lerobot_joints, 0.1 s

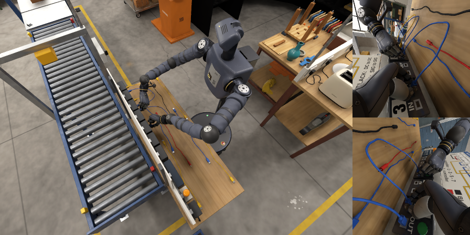R joints 43 30 -39 85 76 -57 -89, 636 -105 93, 64 15 -75, -19 98 3, 2, tips 18 35 124, 16 59 126, 7 45 63, -10 43 56, -22 41 51. L joints 93 33 -121 100 26 -23 23, 606 63 93, 64 9 -76, -16 99 -2, 1, tips 17 -36 124, 16 -60 126, 7 -45 63, -10 -43 56, -22 -41 51. Torso joints 770. Base. Camera 630 674 1227, -17 -46 -87, -93 37 -2
{"right_j1.pos": 42.7, "right_j2.pos": 29.7, "right_j3.pos": -39.2, "right_j4.pos": 84.8, "right_j5.pos": 75.8, "right_j6.pos": -57.2, "right_j7.pos": -89.0, "right_grip.pos": 2, "right_thumb_x.pos": 18.3, "right_thumb_y.pos": 35.4, "right_thumb_z.pos": 123.7, "right_index_x.pos": 16.3, "right_index_y.pos": 59.3, "right_index_z.pos": 125.7, "right_middle_x.pos": 6.8, "right_middle_y.pos": 44.6, "right_middle_z.pos": 63.3, "right_ring_x.pos": -9.8, "right_ring_y.pos": 43.0, "right_ring_z.pos": 55.8, "right_little_x.pos": -22.0, "right_little_y.pos": 41.4, "right_little_z.pos": 50.7, "left_j1.pos": 93.4, "left_j2.pos": 33.5, "left_j3.pos": -120.6, "left_j4.pos": 100.0, "left_j5.pos": 25.5, "left_j6.pos": -22.6, "left_j7.pos": 22.9, "left_grip.pos": 1, "left_thumb_x.pos": 17.2, "left_thumb_y.pos": -36.5, "left_thumb_z.pos": 123.7, "left_index_x.pos": 16.0, "left_index_y.pos": -60.4, "left_index_z.pos": 125.9, "left_middle_x.pos": 6.9, "left_middle_y.pos": -45.2, "left_middle_z.pos": 63.2, "left_ring_x.pos": -9.9, "left_ring_y.pos": -43.1, "left_ring_z.pos": 56.4, "left_little_x.pos": -22.0, "left_little_y.pos": -41.4, "left_little_z.pos": 51.2, "t1.pos": 769.5, "forward.pos": 0.0, "left.pos": 0.0, "turn_left.pos": 0.0}

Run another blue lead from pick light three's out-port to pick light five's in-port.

{"right_j1.pos": 41.8, "right_j2.pos": 30.8, "right_j3.pos": -38.9, "right_j4.pos": 87.1, "right_j5.pos": 75.3, "right_j6.pos": -56.9, "right_j7.pos": -87.7, "right_grip.pos": 0, "right_thumb_x.pos": 20.0, "right_thumb_y.pos": 69.2, "right_thumb_z.pos": 106.7, "right_index_x.pos": 23.5, "right_index_y.pos": 23.5, "right_index_z.pos": 105.8, "right_middle_x.pos": 6.3, "right_middle_y.pos": 44.7, "right_middle_z.pos": 63.6, "right_ring_x.pos": -9.9, "right_ring_y.pos": 42.9, "right_ring_z.pos": 56.2, "right_little_x.pos": -21.7, "right_little_y.pos": 41.5, "right_little_z.pos": 50.7, "left_j1.pos": 93.2, "left_j2.pos": 34.3, "left_j3.pos": -119.8, "left_j4.pos": 102.0, "left_j5.pos": 24.6, "left_j6.pos": -24.5, "left_j7.pos": 23.0, "left_grip.pos": 0, "left_thumb_x.pos": 18.7, "left_thumb_y.pos": -70.3, "left_thumb_z.pos": 106.1, "left_index_x.pos": 22.9, "left_index_y.pos": -23.8, "left_index_z.pos": 105.9, "left_middle_x.pos": 6.9, "left_middle_y.pos": -45.3, "left_middle_z.pos": 63.2, "left_ring_x.pos": -10.0, "left_ring_y.pos": -43.3, "left_ring_z.pos": 56.2, "left_little_x.pos": -21.7, "left_little_y.pos": -41.4, "left_little_z.pos": 51.2, "t1.pos": 769.6, "forward.pos": 0.7, "left.pos": 0.0, "turn_left.pos": 0.1}
